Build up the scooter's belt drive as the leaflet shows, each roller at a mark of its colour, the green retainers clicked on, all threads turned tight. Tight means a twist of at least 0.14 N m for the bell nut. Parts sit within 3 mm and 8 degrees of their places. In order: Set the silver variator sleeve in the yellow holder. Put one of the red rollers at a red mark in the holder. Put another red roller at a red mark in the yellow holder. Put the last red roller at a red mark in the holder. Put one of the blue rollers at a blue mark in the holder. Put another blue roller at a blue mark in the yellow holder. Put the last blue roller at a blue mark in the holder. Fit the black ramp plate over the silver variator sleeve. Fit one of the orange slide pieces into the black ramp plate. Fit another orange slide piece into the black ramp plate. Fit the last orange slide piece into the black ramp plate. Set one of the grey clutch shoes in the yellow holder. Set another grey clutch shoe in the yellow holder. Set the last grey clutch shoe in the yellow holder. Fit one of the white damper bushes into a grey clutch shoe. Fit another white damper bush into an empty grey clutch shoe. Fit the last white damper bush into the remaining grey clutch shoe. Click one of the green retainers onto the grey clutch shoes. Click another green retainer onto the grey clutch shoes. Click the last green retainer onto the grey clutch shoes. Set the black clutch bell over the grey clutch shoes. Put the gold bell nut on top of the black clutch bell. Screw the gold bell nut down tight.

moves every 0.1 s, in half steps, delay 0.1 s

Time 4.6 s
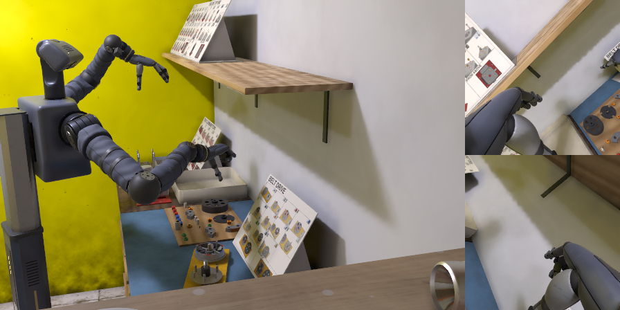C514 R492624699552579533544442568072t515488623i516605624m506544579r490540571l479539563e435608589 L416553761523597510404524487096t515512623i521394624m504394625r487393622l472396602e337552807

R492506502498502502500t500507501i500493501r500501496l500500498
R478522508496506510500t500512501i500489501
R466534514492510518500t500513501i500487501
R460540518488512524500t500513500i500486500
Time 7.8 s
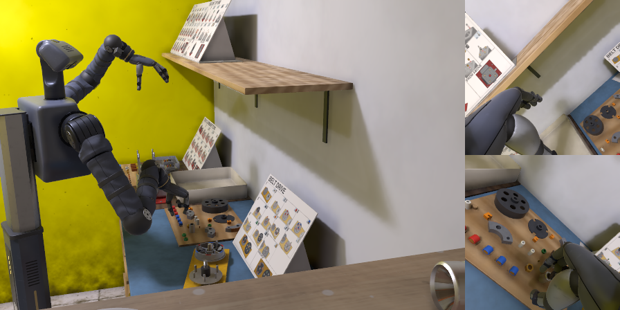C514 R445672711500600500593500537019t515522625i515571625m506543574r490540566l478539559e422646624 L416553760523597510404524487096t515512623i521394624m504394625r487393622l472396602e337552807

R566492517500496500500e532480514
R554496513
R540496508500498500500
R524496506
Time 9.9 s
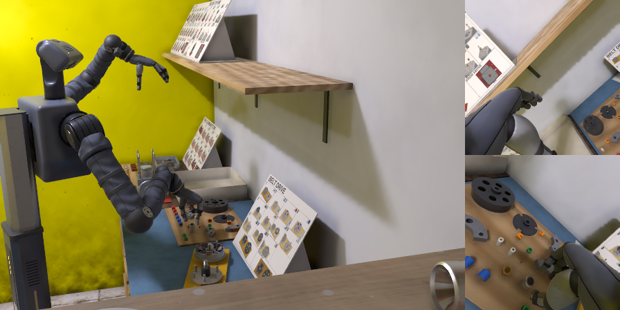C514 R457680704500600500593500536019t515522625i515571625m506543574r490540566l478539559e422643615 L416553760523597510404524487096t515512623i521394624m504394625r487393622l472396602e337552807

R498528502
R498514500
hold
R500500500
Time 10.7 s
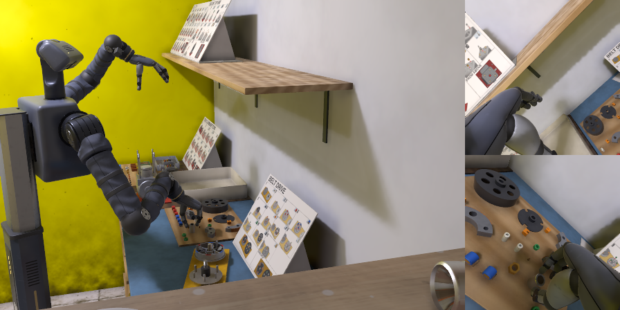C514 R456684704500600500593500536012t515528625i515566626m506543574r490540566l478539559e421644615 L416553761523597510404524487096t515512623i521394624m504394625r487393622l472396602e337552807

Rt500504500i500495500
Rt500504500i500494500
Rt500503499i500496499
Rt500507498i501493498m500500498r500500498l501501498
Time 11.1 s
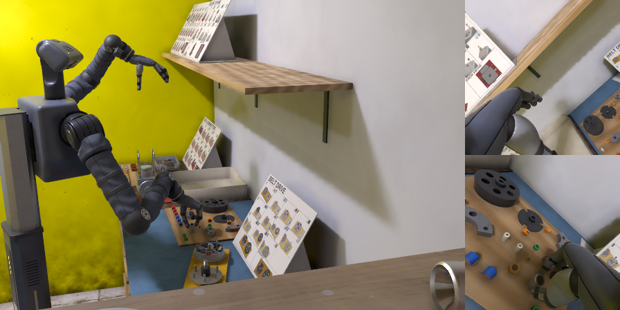C514 R456684704500600500593500536008t515530625i515563626m506543574r490540566l478539559e421644615 L416553761523597510404524487096t515512623i521394624m504394625r487393622l472396602e337552807

Rt500509497i501492497m500500497r500500497
Rt501511497i502490497m500500497r500500497l501501497
Rm500500497r500500497
Rm500500497r500500497l500500498
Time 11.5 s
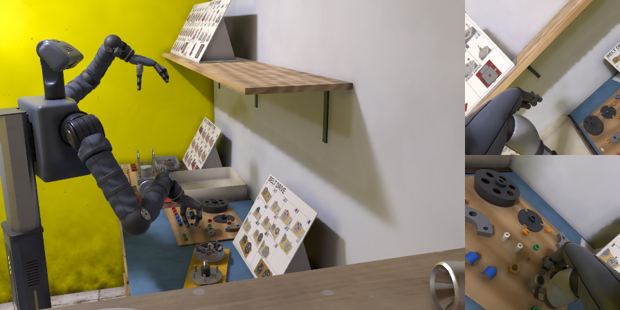C514 R456684704500600500593500536007t515531624i516562626m506543571r490540563l479540556e421644615 L416553761523597510404524487096t515512623i521394624m504394625r487393622l472396602e337552807

Rm500500497r500500497l500500498
hold
Rm500500497r500501497l500501498
R500488500
R500470500m500500497r500501497l500501498e514492498
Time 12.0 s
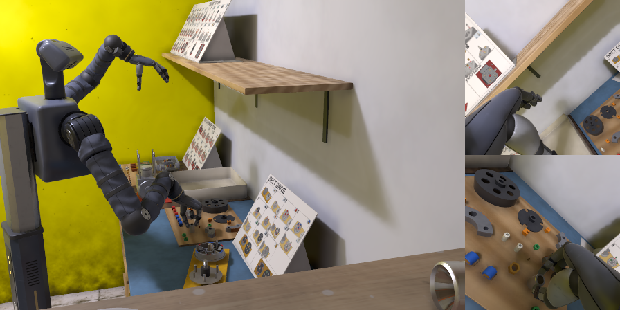C514 R456684704500600500593500536007t515531624i516563626m506544567r490541559l479541554e421644615 L416553761523597510404524487096t515512623i521394624m504394625r487393622l472396602e337552807

R508450488
R518436468m500500497r500501498l500501498
R527436446500500502500
R535452422500500504500
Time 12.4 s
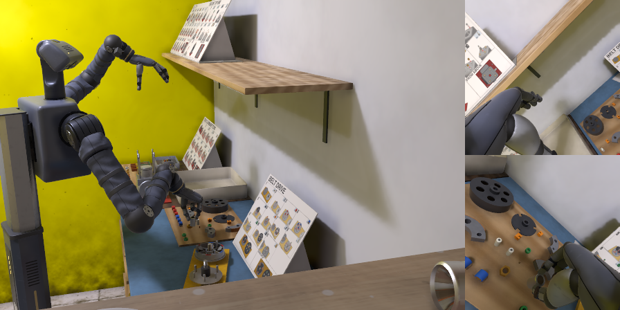C514 R459673700500600500593500536007t515531624i516563626m506544564r490542556l478542551e426638610 L416553761523597510404524487096t515512623i521394624m504394625r487393622l472396602e337552807

R539468408t502510498m500501499r499501499
R539476402500500502500e501418402
R537480402e497404404
R535480402
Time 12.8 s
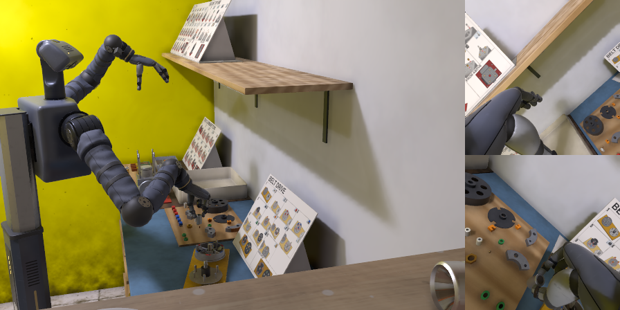C514 R468666680498600500593502536008t515531625i516563626m506544563r490542556l478542551e426621589 L416553760523597510404524487096t515512623i521394624m504394625r487393622l472396602e337552807

R527484416
R517490442
R512494460
R512496464500502498500e508422480
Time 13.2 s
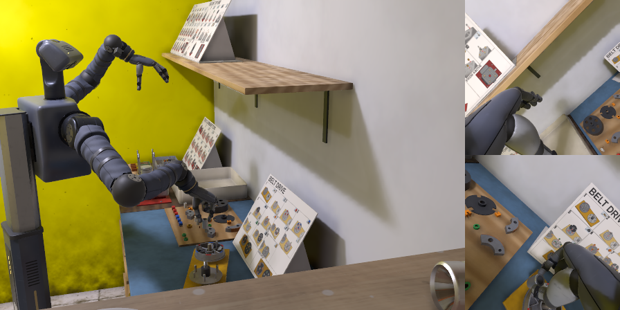C514 R473663664498600500593502536008t516531625i516563626m506545563r490542556l478542551e425601578 L416553760523597510404524487096t515512623i521394624m504394625r487393622l472396602e337552807

R510496466e510420486
R508496468e490460482
R508502454498498498500e454520474
R509512438498500496500e428548467
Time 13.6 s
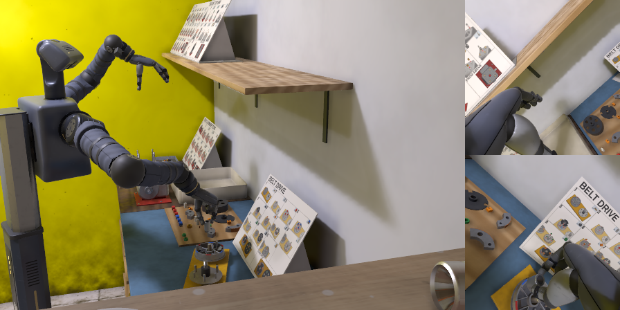C514 R475662656499600500593501536008t516531625i516563626m506545563r490542556l478542551e422594573 L416553761523597510404524487096t515512623i521394624m504394625r487393622l472396602e337552807

R510520448e446536478
R506526472498500498500e476516490
R502522492e494508498
R502514500500500498500e500500500
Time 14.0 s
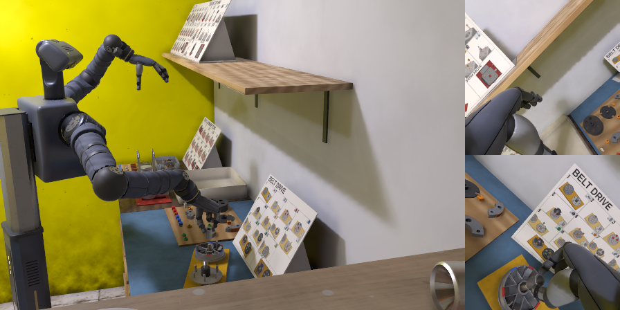C514 R477667647501600499593500536008t516531625i516563626m506545563r490542556l478542551e415599570 L415552760523597510404524487096t515512623i521394624m504394625r487393622l472396602e337552807

R500508502e502498500
R498506500
hold
R500500500
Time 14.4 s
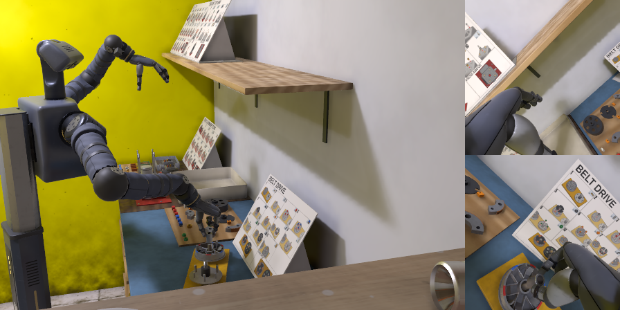C514 R477669647502600499593499536008t516531625i516563626m506545563r490542556l478542551e415599571 L416553761523597510404524487096t515512623i521394624m504394625r487393622l472396602e337552807

hold
hold
R500504498498500502500
R502508496498500504500
R502510498
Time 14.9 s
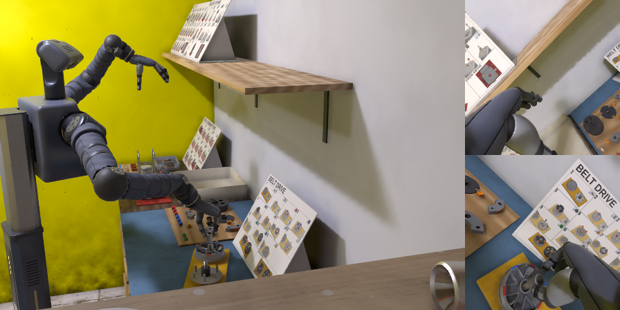C514 R477670647501600498593500536008t516531625i516563626m506545563r490542556l478542551e416598571 L416553761523597510404524487096t515512623i521394624m504394625r487393622l472396602e337552807

R500510500
R500516500
R500522500
R498524500
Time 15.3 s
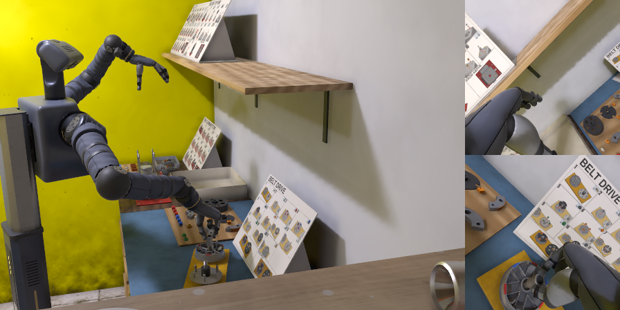C514 R477673647500600498593501536008t516531625i516563626m506545563r490542556l478542551e417599572 L416553761523597510404524487096t515512623i521394624m504394625r487393622l472396602e337552807

R498524500
R500526500
R500526500
R500522500
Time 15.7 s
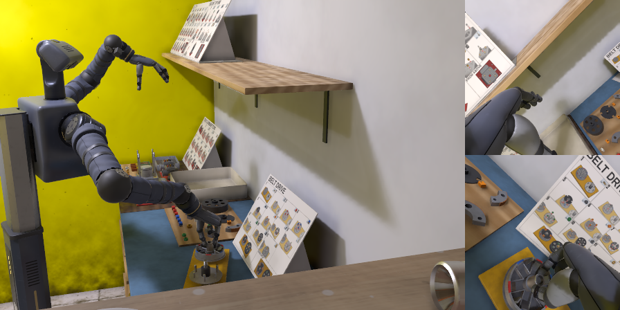C514 R477679647500600498593501536008t516531625i516563626m506545563r490542556l478542551e417602573 L416553761523597510404524487096t515512623i521394624m504394625r487393622l472396602e337552807

R500518500e500510504
R500510500e502502502
R500504500t502510497i501491498r500501500
hold
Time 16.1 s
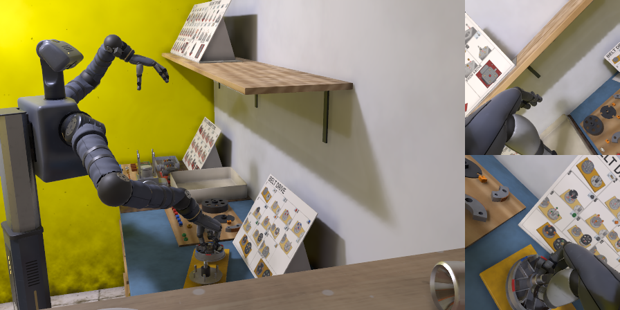C514 R477682647500600499593501536008t516531625i516563626m506545563r490543556l478542551e417604573 L416553761523597510404524487096t515512623i521394624m504394625r487393622l472396602e337552807

hold
Rt501508498i500493498
Rt500502499i500498499
Rt500499500i500501500
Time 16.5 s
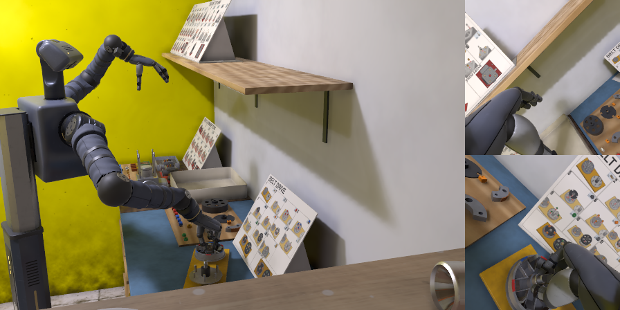C514 R477682647500600498593501536008t516531625i515563626m506545563r490543556l478542551e417604573 L416553761523597510404524487096t515512623i521394624m504394625r487393622l472396602e337552807

Rt500498500i501502500
Rt500497500i500503500
Rt500496500i500504500
Rt500495500i500505500m500499505r500498503l501498502
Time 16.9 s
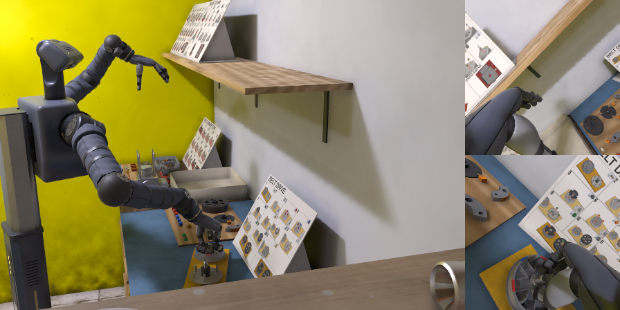C514 R477682647500600498593501536012t516528625i516566626m506545563r490543556l478542551e417604573 L416553761523597510404524487096t515512623i521394624m504394625r487393622l472396602e337552807

Rt499497500i499503500m500498507r500496505l500499502
Rm500499509r500499505l501498506
Rm500500506r500500503l500499503
R500496500t500503499i500497499m500501505r500500506l501499506
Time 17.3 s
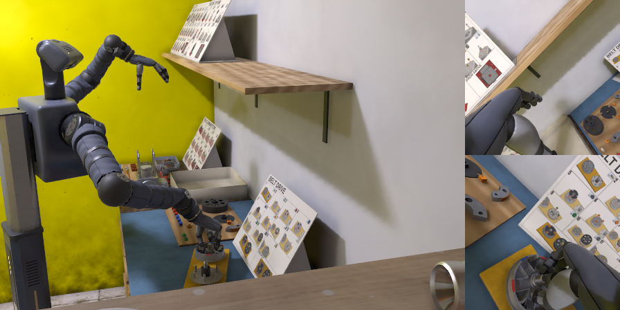C514 R477682647500600498593501536017t515524625i515570626m506543571r490541561l478540555e417604573 L416553761523597510404524487096t515512623i521394624m504394625r487393622l472396602e337552807

R500480500t500502500i500498500m500500502r500500502l500500502
R498460504i500498500m500501502r500500502l500500502
R490442522r500500502l500500501
R484436544500500498500r500500502
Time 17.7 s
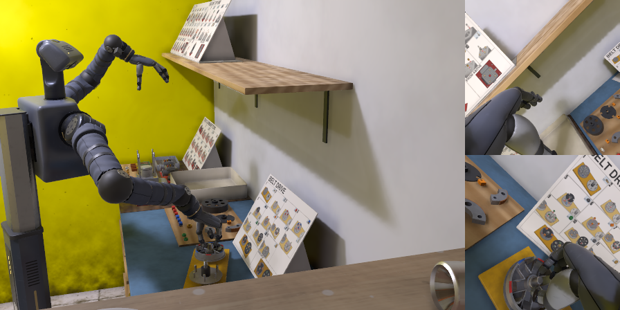C514 R477676648500600498593501536014t515526624i515568626m506543574r490541564l478539558e419599572 L416553760523597510404524487096t515512623i521394624m504394625r487393622l472396602e337552807

R479458556500502498500
R477486562500502498500e512554526
R477502568502502498500e498592536
R473514580e495614554
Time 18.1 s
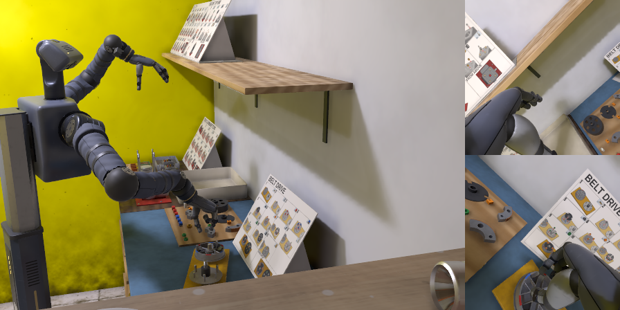C514 R472669660502600499594499535015t515526625i515567626m506544575r490541566l478539559e421609578 L416553761523597510404524487096t515512623i521394624m504394625r487393622l472396602e337552807

R465520594502500498500e497620574
R463520604504502496500e497612586
R463520606
R463516604504502498500
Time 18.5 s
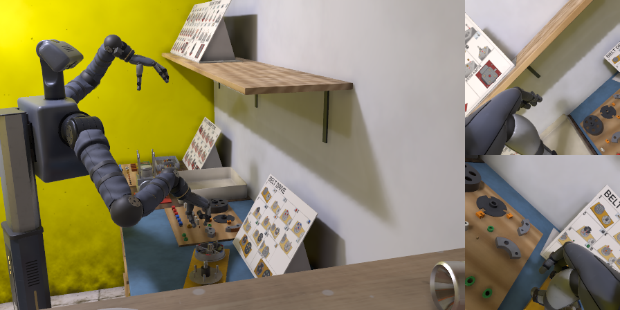C514 R465673681503600501594497534015t515526625i515567626m506544575r490541566l478539559e420633596 L416553760523597510404524487096t515512623i521394624m504394625r487393622l472396602e337552807

R461512604504502498500
R459510602504504500500
R459506602
R459502602502502500500e495536604
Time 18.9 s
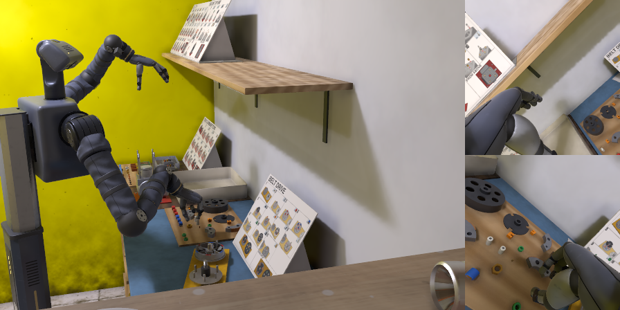C514 R456675704504600503595495532015t515526625i515567626m506544575r490541566l478539559e418648619 L416553760523597510404524487096t515512623i521394624m504394625r487393622l472396602e337552807

R457500602502502502500e495526604
R455498602500502502500e491520606
R455496600498502502500
R455498594498500504500e493502600
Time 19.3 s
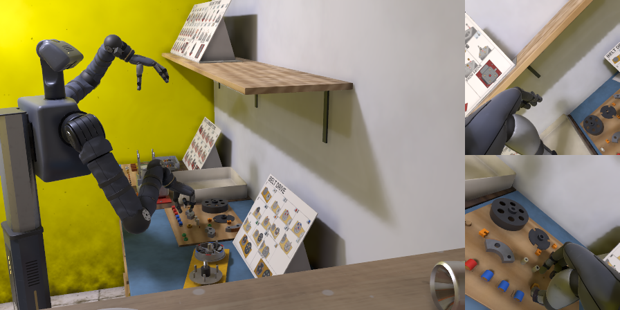C514 R446675727503600503595496530015t515526625i515567626m506544575r490541566l478539559e416652643 L416553761523597510404524487096t515512623i521394624m504394625r487393622l472396602e337552807

R457502586498500504500e495496590
R465512570496500502500e491496572
R472522552496500502500e484498552
R484526530e486500526
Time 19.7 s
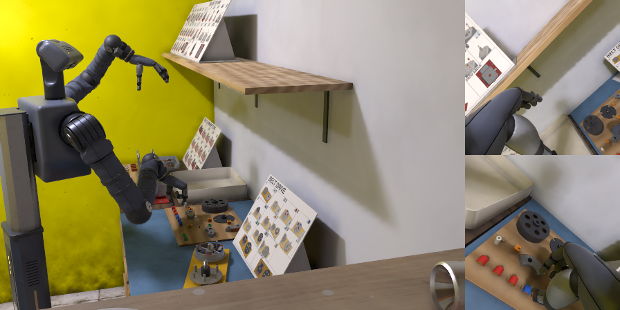C514 R437677744501600500595499530015t515526625i515567626m506544575r490541566l478539559e414651659 L416553761523597510404524487096t515512623i521394624m504394625r487393622l472396602e337552807

R492524512
R498516502
hold
hold
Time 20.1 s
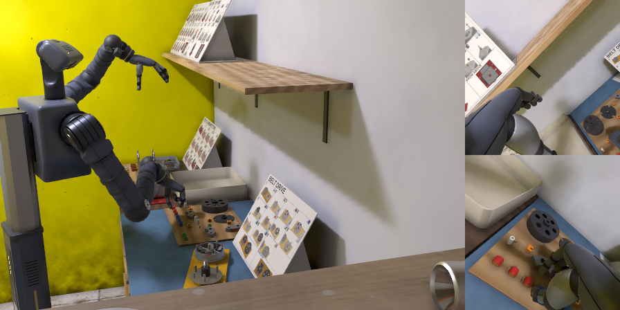C514 R436681747500600500595500530015t515526625i515567626m506544575r490541566l478539559e412652660 L416553761523597510404524487096t515512623i521394624m504394625r487393622l472396602e337552807

hold
R498516504500502502500
R498534510500506502500
R498536508
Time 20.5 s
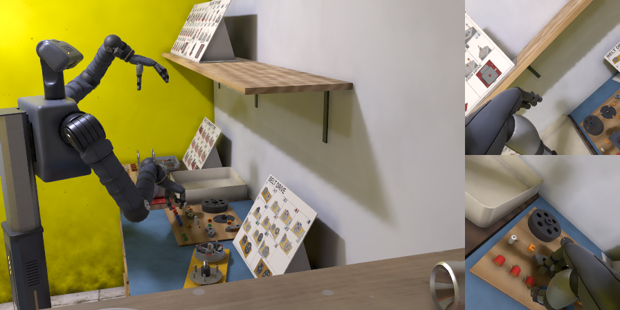C514 R435685748499600500596501528015t515526625i515567626m506544575r490541566l478539559e411652661 L416553761523597510404524487096t515512623i521394624m504394625r487393622l472396602e337552807

R498526504
R500514500
hold
hold
